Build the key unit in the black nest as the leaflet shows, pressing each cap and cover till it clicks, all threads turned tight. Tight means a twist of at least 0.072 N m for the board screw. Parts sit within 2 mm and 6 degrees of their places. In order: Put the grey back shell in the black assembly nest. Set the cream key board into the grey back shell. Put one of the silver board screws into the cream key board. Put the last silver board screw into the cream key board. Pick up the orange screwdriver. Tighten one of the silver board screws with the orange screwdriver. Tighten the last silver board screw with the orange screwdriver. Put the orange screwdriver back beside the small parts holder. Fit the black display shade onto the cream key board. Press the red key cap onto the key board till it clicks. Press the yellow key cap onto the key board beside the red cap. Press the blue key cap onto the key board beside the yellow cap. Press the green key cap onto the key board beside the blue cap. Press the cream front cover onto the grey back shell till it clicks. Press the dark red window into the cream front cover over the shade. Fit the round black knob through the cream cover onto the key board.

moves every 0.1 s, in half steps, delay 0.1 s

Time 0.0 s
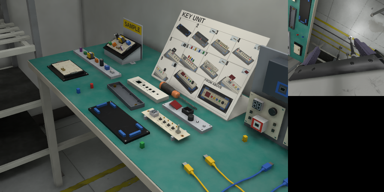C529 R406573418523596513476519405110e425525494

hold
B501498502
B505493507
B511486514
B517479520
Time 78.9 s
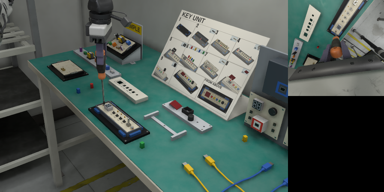C529 R473603489498600500490500401031e403542543

R500506500500544500500
R500506500500584500500
R502506501500604500500
R502506501498608499500
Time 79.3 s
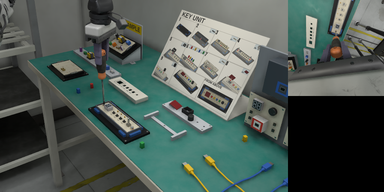C529 R473603489498600502444500417031e405547544

R500506500498608499500
R500506500498608499500
R500506500500610500500
R501506498500610500500
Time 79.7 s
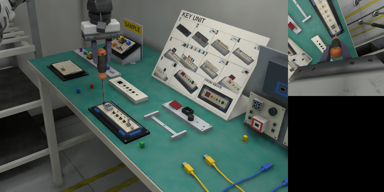C529 R473603489500600503402500481031e406554546

R500506500498610499500
R502506501498610499500e491510503
R500506500498608499500
R501506498500608500500
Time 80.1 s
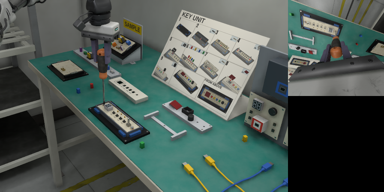C529 R473603489502600502417500556031e406558546

R501506498500610500500e499514502
R501506498498604499500e490496500
R500506500498580499500
R501506498498554499500
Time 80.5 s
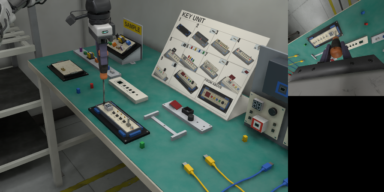C529 R473603489503600501473500596031e405559547

R500500500500480500500
R500500500
hold
hold
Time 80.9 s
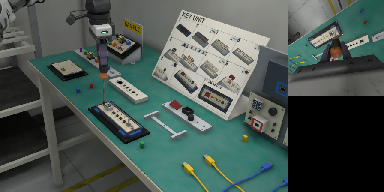C529 R473603489503600502464499593031e405558546

hold
R500504500499514502500
R500506500499528502500
R500506500497534501500
R500506500497532501500
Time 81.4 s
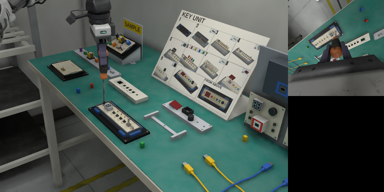C529 R473603489502600501476500597031e405559547

R499506497500520500500
R499506497
hold
hold
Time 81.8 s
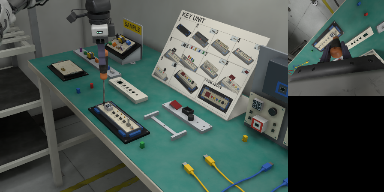C529 R473603489503600501487499599031e405560547

R500506500497496501500
R500506500497490501500
R500506500499492502500
hold
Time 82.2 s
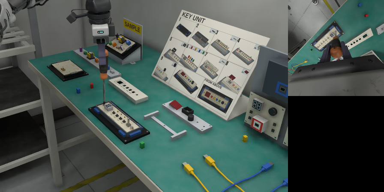C529 R473603489502600501482500598031e405560547

hold
hold
R498492499500494500500
R498480499500486500500
R500472500500458500500
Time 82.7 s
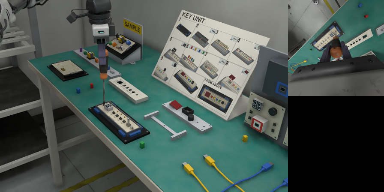C529 R473601489502600501479500598031e405558546

R501472498500430500500
R509478487499410502500
R519484476499398502500
R527490468500390500500
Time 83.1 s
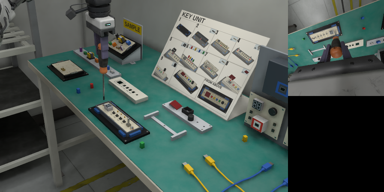C529 R474596487501600501432500574031e408548544

R529492461502388501500
R530490460500386500500
R528490459500384500500e547466477
R528492459500384500500e554492481
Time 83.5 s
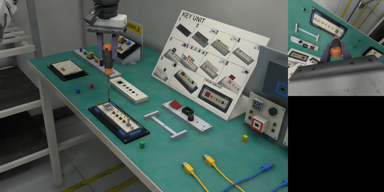C529 R480594479500600502400500500031e417537539

R531494458500384500500e556498482
R531494458500384500500e556506482
R529496457500384500500e558516482
R529500457500384500500e552504477
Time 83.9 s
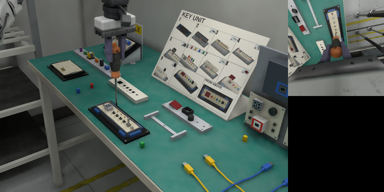C529 R487593470498600501434500424031e429538535

R532500457500384500500e550504476
R532498457500386500500e547500474
R531500458500386500500e545506477
R529502461500384500500e539496475
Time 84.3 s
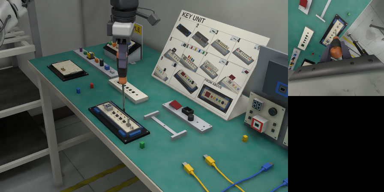C529 R494593461498600499513500401031e440538530

R523508467500386500500e532504481
R516514477502394501500e521502487
R509522487499408502500e512506493
R503524495500432500500e508522503
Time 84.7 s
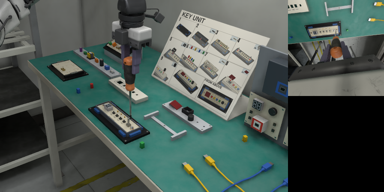C529 R498595454498600498580500440031e445539527

R501522498500456500500e507524505
R500512500500478500500
R500504500
hold
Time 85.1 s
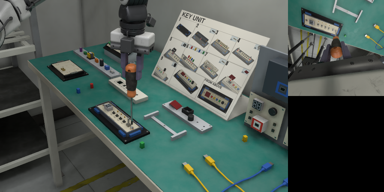C529 R498599454499600497594500465031e445542527

hold
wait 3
R500502500
R502506501
R502510501
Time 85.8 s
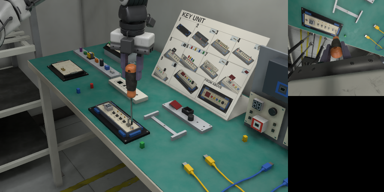C529 R499599454499600497594500465031e445542527

R500512500
R500512500
R500512500
R500500500
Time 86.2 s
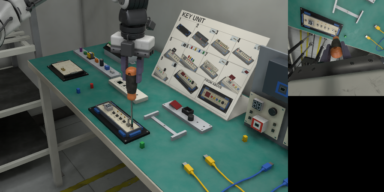C529 R499601454499600497594500465031e446543528

hold
hold
hold
hold
hold
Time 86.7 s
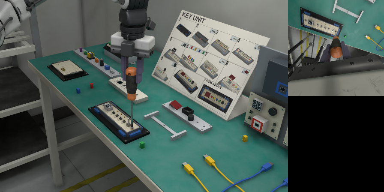C529 R499601454499600497594500465031e446543528

R500504500500548500500
R500506500500596500500
R500506500500614500500
R499508502500616500500
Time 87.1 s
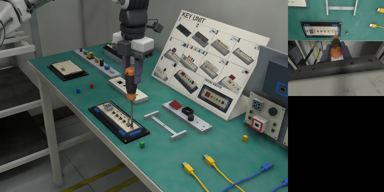C529 R499602454498600499562500421031e447547528

R500506500500618500500e513540502
R500506500500618500500
R500506500500616500500
R499506502499616502500
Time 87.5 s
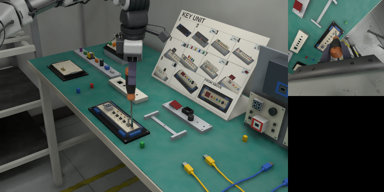C529 R499602454498600501481500402031e450553527

R499506502499618502500
R500506500499618502500e502508501
R500506500500618500500e501498498
R500506500500618500500
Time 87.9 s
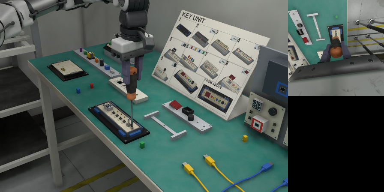C529 R499602454499600502413500450031e451555527

R500506500499618502500
R502506501499616502500e496496502
R500506500499616502500e492488504
R500506500500618500500
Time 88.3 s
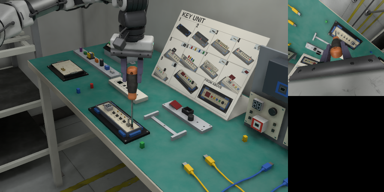C529 R499602455501600502405500532031e450555528

R501506498500618500500
R501506498499618502500
R500506500499618502500e497508505
R498506499498618499500e492496504
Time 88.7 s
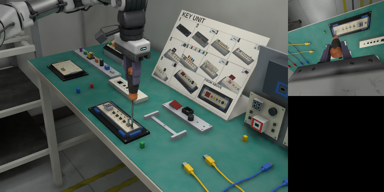C529 R499602454502600501463500593031e450558528

R498506499500616500500
R500504500499610502500
R500498500499570502500
R500492500499518502500
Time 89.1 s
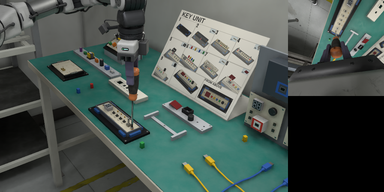C529 R499602454502600499533500594031e450560529

R500490500500458500500
R500492500500410500500
R500496500500388500500
R500498500500384500500
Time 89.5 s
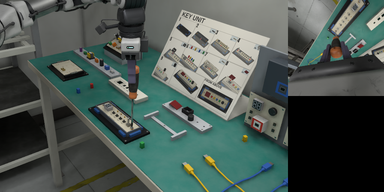C529 R499600454502600500481500598031e449555528

R499500502500384500500
R499500502500384500500
R500498500500384500500
R500498500500384500500
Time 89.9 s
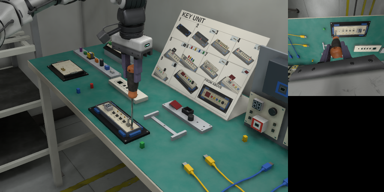C529 R499600454501600502413500550031e448548527

R500500500500384500500e499482494
R499500502500384500500
R499500502499384502500
R500498500500384500500
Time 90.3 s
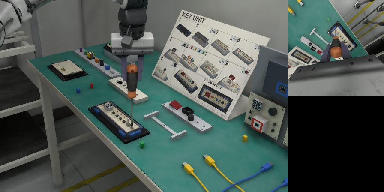C529 R499600455499600502405500468031e447543526

R500498500500384500500
R500500500500384500500e500498500
R500500500500384500500e501508503
R501500498500384500500e497498501
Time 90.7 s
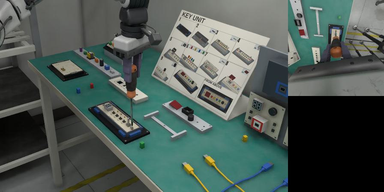C529 R499600454498600500462500407031e446540526

R500498500502382501500e499502502
R500498500500382500500
R500500500500384500500e494492501
R498500499500384500500e498512506
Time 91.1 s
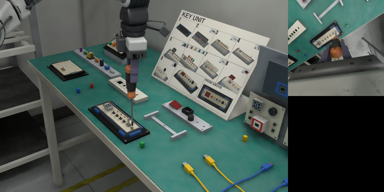C529 R499600454498600499546500411031e445539526

R498500499500384500500e498506503
R500502500499392502500e496500502
R500508500501432503500e502512504
R501516498500474500500e509528504
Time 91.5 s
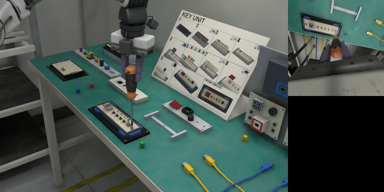C529 R499601454499600497593500463031e445541527

hold
R500506500
hold
hold
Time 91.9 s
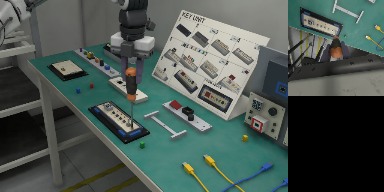C529 R499602454500600498594500465031e446543528

R500506500500548500500
R500506500500596500500
R500506500500616500500
R499506502499618502500e513540502
